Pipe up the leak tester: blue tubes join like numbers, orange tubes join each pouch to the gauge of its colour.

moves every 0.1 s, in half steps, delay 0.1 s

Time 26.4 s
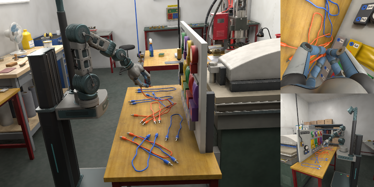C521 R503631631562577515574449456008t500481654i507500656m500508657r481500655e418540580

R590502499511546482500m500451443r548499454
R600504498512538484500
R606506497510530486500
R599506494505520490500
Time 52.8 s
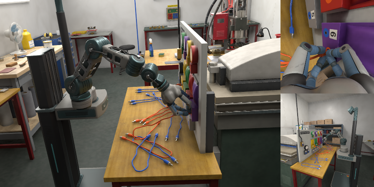C521 R547633528564576497551455427009t500480654i508500650m500508650r483500654e446556557

hold
R524502503
R509500501
R502500499
R498500501
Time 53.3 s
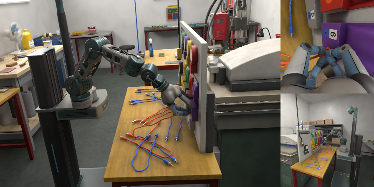C521 R547633528566575497550454427009t500480654i508500650m500508650r483500654e445556558

R499500503
R498500501
hold
hold
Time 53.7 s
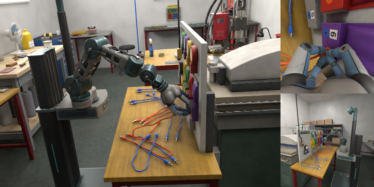C521 R547633528567574497550453428009t500480654i508500650m500508650r483500654e444555558

Rt500532479i467500470m500467469r542500463
Rt500528484i473500477m500472477r537500471
R491498499t500515493i485500490m500485490r521500488e489504497
R479492500t500500499i499500500m500499500r501500500
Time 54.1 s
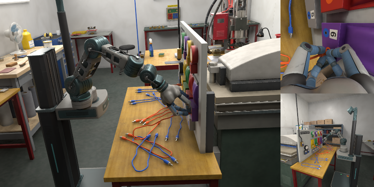C521 R547633528567574498550453428009t500480655i508500650m500508651r483500654e444555558

R458480500t500498499i502500500m500502500r498500500
R434464502r499500499
R427460508503510503500i503500500m500503500r497500500
R436476522506528513500t500489502i516500503m500516503r487500502
